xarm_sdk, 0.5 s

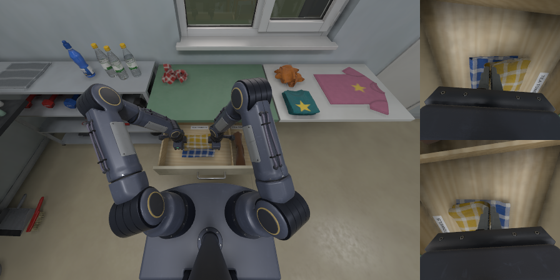R 449 -29 680, 7 5 -100, -100 0 -7, 3. L 450 175 680, 7 -5 -100, 100 0 7, 4. Base. Head 0 60. Camera 40 1 1481, 50 0 -87, 0 -100 0
right.set_servo_cartesian([449.1, -29.0, 680.2, -176.1, 2.9, -90.0])
right.set_gripper_position(26)
left.set_servo_cartesian([449.8, 175.4, 680.5, 176.2, 3.1, 89.6])
left.set_gripper_position(30)
base.move(0.0, 0.0, 0.0)
head.move(0.0, 60.2)

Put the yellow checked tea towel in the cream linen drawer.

right.set_servo_cartesian([421.7, -29.0, 665.0, -174.3, 2.8, -90.0])
right.set_gripper_position(15)
left.set_servo_cartesian([422.9, 175.6, 664.7, 174.4, 3.2, 89.4])
left.set_gripper_position(13)
base.move(0.1, 0.0, 0.0)
